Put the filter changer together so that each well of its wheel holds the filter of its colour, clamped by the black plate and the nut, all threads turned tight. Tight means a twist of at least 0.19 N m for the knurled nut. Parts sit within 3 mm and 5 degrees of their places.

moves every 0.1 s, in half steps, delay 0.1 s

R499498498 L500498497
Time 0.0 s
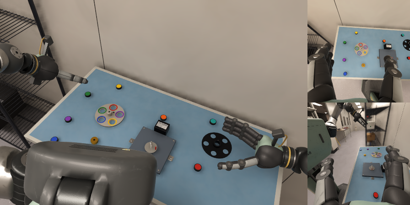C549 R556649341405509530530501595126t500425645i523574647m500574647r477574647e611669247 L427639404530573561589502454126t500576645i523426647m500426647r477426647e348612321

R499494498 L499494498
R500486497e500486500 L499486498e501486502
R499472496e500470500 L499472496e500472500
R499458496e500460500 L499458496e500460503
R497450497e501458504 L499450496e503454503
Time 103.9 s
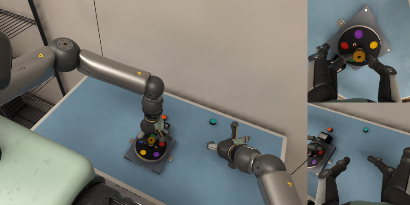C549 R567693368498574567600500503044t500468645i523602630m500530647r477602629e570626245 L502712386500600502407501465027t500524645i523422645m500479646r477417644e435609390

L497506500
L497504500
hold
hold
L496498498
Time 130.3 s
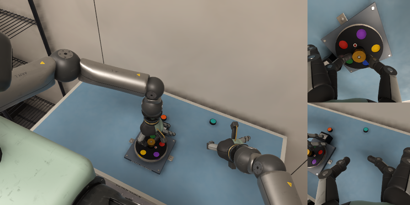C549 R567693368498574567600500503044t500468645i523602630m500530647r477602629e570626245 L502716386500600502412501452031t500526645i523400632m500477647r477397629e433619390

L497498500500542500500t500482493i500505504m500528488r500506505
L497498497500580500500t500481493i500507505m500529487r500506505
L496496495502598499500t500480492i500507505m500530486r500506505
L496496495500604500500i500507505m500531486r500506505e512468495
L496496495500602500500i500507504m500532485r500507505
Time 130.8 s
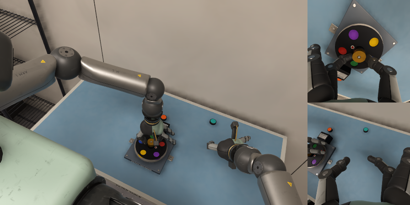C549 R567693368498574567600500503044t500468645i523602630m500530647r477602629e570626245 L502716386500600502400500500027t500523644i523407637m500479646r477404635e434616390

L495496494500604500500i500507504
L493496495500604500500i500505503
L492496497500602500500i500506503r500503502e513468491
L492496497500602500500r500504502e519464489
L490496498501604502500e517472486
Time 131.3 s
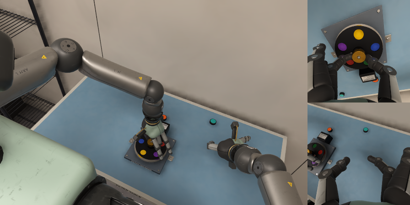C549 R568693368498574567600500503044t500468645i523602630m500530647r477602629e570626245 L503716386501600501443499582027t500523644i523416643m500479646r477411640e437607389

L490496498501602502500i500503501e512488490
L489496499501604502500i500503501r500503502e506500495
L489496502500602500500r500504502e502504499
L489496502502602499500e501500502
L487496503503602500500e504500499
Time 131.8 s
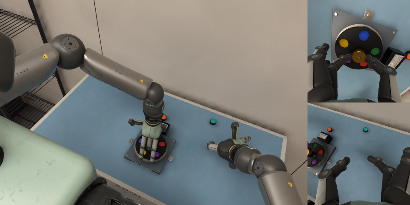C549 R568693367498574567600500503044t500468645i523602630m500530647r477602629e570626245 L503716385500600500537500593027t500523644i523422645m500479646r477417643e439604388

L488496505503602500500e503498495
L490496506503602500500m500531485r500502501e506496498
L491496508503602500500e506496495
L492496509503602500500e504504499
L492496509502600499500e501504502
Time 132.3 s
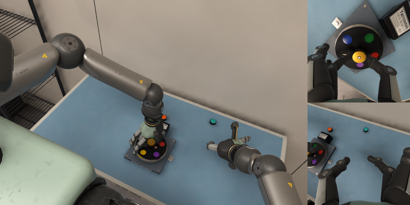C549 R567693367497574567600500503044t500468645i523602630m500530647r477602629e570626245 L502716385499600501597501522027t500524644i523422645m500480646r477420645e439603387

Re498506501 L495496510502602499500e500498500
L495496510502598499500e503498497
L497496508502586499500e501504502
L498498507502574499500m500529486e503504500
L498496504502568499500e503504500
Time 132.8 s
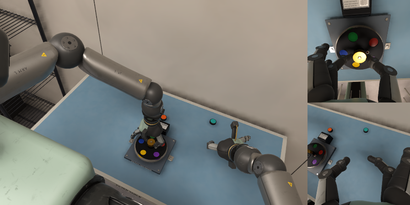C549 R567692368498574567600500503044t500468645i523602630m500530647r477602629e570626245 L502717386499600502577502437027t500525644i523422645m500481645r477421645e439603387

L498496504502562499500e503504500
L501496507502538499500
L504496507502514499500
Lt500478492m500527488
hold
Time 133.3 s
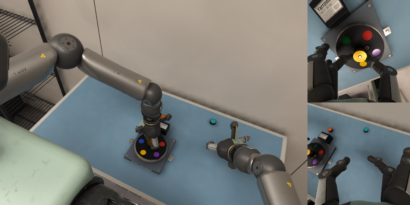C549 R567693368498574567600500503044t500468645i523602630m500530647r477602629e570627245 L501716386499600502544502410026t500525644i523422645m500482645r477421645e439603387

Lt500483494m500521491
Lt500494499m500507498
Lt500501500m500501500
Lm500499500
Lt500500499
Lt500500499m500500499
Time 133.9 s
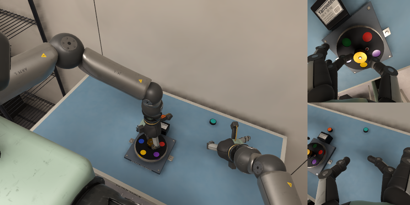C549 R567693368498574567600500503044t500468645i523602630m500530647r477602629e570627245 L502716386499600502544502410031t500528645i523422645m500480646r477421645e439603387

Lt500501500m500498500
Lt500506500i500492496m500490500r500492496
Lt500507500i500486492r500486492
Li500486492m500493501r500486492
Lt500502500i500487492r500489492
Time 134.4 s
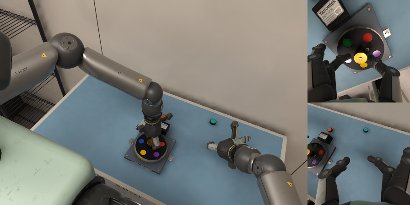C549 R567693368498574567600500503044t500468645i523602630m500530647r477602629e570627245 L502716387499600502544502410044t500533645i523413640m500472646r477411640e439603388

Lt500499500i500490493m500498500r500491493
Li500491493m500499500r500492493
Li500494495r500494495
hold
Lr500498498
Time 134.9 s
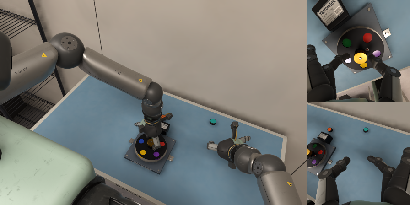C549 R567693368498574567600500503044t500468645i523602630m500530647r477602629e570626245 L502716387499600502544502410047t500533645i523398630m500469646r477398630e439603388

Li500499499
L497492497
L497482497
L496466498
L492448497500498497500
L484424493501494489500
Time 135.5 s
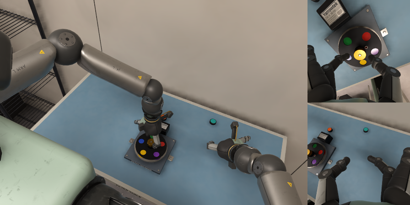C549 R567693368498574567600500503044t500468645i523602630m500530647r477602629e570626245 L502711386500600502544502410047t500533645i523398629m500469646r477398629e438601388

L478408490503488479500t500502500m500497500
L469412485506484474500t500505500m500494500
L463428482508484469500t500509500m500491500
L463446479508484469500t500510500m500490500
L465460477508482469500
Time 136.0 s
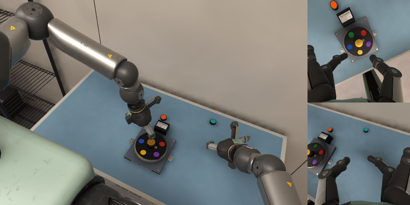C549 R567693368498574567600500503044t500468645i523602630m500530647r477602629e570626245 L495690383522597509554496416058t500539645i523398629m500463646r477398629e419587398

L464474476511482470500
L465484477512482471500
L463492479512482471500
L465500480513482473500
L470512484516482473500
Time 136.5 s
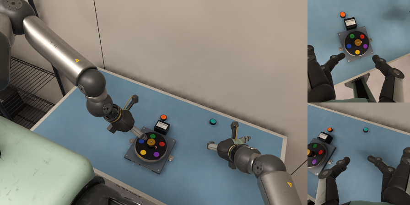C549 R567693368498574567600500503044t500468645i523602630m500530647r477602629e570626245 L486685377547584526566486426069t500544645i523398629m500457646r477398629e404588404

L477518485515484474500
L487512490510490484500
L495502497
hold
hold
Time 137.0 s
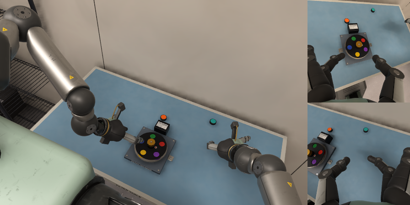C549 R567693368498574567600500503044t500468645i523602630m500530647r477602629e570627245 L483687375555575536569482430069t500544645i523398629m500457646r477398629e407593404

hold
hold
hold
hold
hold
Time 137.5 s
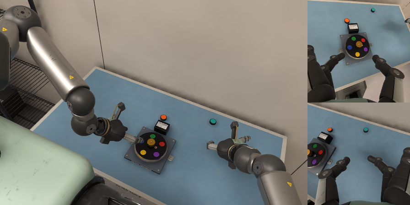C549 R567693368498574567600500503044t500468645i523602630m500530647r477602629e570627245 L483687375555575536569482430069t500544645i523398629m500457646r477398629e407593404

hold
hold
hold
hold
hold
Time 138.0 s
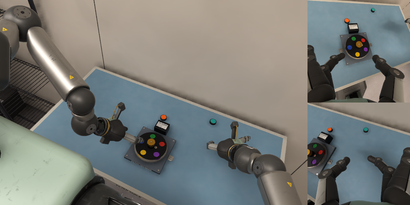C549 R567693368498574567600500503044t500468645i523602630m500530647r477602629e570627245 L483687375555575536569482430069t500544645i523398629m500457646r477398629e407593404

done
